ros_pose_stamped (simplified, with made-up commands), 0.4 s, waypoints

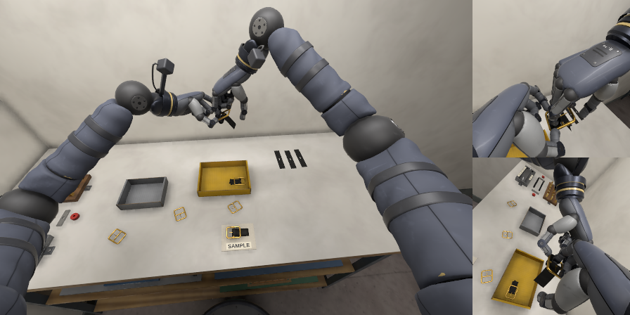R 582 14 321, -5 -14 -99, 11 98 -14, 30, tips 15 16 124, 15 78 125, 7 44 74, -10 40 66, -21 39 60. L 587 48 312, -11 -79 -60, -99 13 0, 21, tips 18 -22 107, 17 -70 108, 6 -45 63, -10 -43 56, -22 -42 51. Base. Head 0 46. Camera 131 0 619, 69 0 -72, 0 -100 0
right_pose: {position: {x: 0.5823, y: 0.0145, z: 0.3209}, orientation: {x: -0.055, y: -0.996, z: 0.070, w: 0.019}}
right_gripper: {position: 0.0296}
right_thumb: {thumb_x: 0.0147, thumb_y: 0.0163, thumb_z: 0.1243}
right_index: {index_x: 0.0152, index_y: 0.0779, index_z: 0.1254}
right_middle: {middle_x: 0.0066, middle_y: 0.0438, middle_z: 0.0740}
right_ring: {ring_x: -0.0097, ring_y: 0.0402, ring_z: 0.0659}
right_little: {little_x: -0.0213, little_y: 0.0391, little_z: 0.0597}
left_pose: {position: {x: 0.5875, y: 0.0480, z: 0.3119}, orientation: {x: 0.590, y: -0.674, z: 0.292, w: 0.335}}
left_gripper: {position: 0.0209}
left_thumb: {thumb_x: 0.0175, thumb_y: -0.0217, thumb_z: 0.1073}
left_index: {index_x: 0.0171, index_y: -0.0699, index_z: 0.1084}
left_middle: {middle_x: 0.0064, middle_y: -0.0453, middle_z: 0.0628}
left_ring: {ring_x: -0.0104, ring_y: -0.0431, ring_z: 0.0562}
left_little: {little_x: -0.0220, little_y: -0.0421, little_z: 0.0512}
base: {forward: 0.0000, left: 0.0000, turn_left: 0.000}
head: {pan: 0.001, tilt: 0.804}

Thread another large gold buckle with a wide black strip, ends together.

right_pose: {position: {x: 0.5819, y: 0.0142, z: 0.3201}, orientation: {x: -0.053, y: -0.996, z: 0.064, w: 0.019}}
right_gripper: {position: 0.0290}
right_thumb: {thumb_x: 0.0148, thumb_y: 0.0163, thumb_z: 0.1243}
right_index: {index_x: 0.0157, index_y: 0.0759, index_z: 0.1253}
right_middle: {middle_x: 0.0066, middle_y: 0.0435, middle_z: 0.0738}
right_ring: {ring_x: -0.0097, ring_y: 0.0395, ring_z: 0.0651}
right_little: {little_x: -0.0209, little_y: 0.0391, little_z: 0.0595}
left_pose: {position: {x: 0.5875, y: 0.0485, z: 0.3120}, orientation: {x: 0.590, y: -0.674, z: 0.292, w: 0.336}}
left_gripper: {position: 0.0058}
left_thumb: {thumb_x: 0.0175, thumb_y: -0.0312, thumb_z: 0.1043}
left_index: {index_x: 0.0191, index_y: -0.0594, index_z: 0.1045}
left_middle: {middle_x: 0.0064, middle_y: -0.0453, middle_z: 0.0623}
left_ring: {ring_x: -0.0105, ring_y: -0.0432, ring_z: 0.0555}
left_little: {little_x: -0.0217, little_y: -0.0421, little_z: 0.0507}
